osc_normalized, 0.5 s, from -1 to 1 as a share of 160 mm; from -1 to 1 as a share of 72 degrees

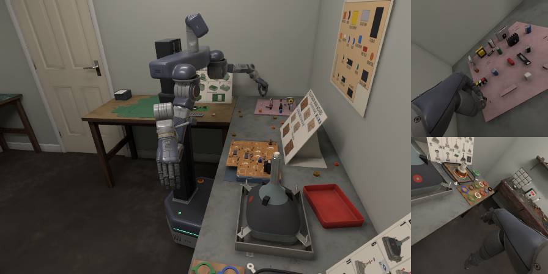R 201 -600 915, 0 0 -100, 50 -86 0, 96, tips 15 -12 123, 21 106 124, 4 106 125, -13 107 122, -28 104 102. L 283 749 805, 0 0 -100, -99 -11 0, 1, tips 15 -36 124, 16 -59 125, 6 -45 63, -10 -42 56, -22 -42 51. Base. Camera 600 -1223 1443, -35 82 -46, 93 37 -6

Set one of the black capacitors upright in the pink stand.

[0.000, 0.002, 0.002, 0.000, 0.000, 0.000, -1.00, 0.000, 0.000, 0.000, 0.000, 0.000, 0.000, 0.000, 0.000, 0.000, 0.000, 0.000, 0.000, 0.000, 0.000, 0.000, 0.050, -0.193, 0.066, -0.001, 0.001, -0.126, 0.99, 0.000, 0.000, 0.000, 0.000, 0.000, 0.000, 0.000, 0.000, 0.000, 0.000, 0.000, 0.000, 0.000, 0.000, 0.000, 0.000, 0.000, 0.000]
